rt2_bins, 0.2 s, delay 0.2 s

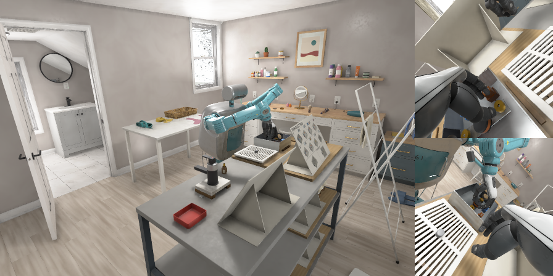R 521 -144 190, 0 0 -100, -13 99 0, 31, tips 15 24 125, 21 70 126, 4 70 126. L 447 42 108, 1 -2 -100, -100 -1 -1, 30, tips 14 -22 124, 23 -66 125, 4 -68 125. Base. Camera 1250 -1461 665, -66 68 -32, 73 69 -4

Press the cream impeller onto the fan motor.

0 117 154 124 128 128 181 173 128 128 128 128 128 128 128 128 128 137 168 144 129 130 96 162 128 128 128 128 128 128 128 128 128 128 128 128
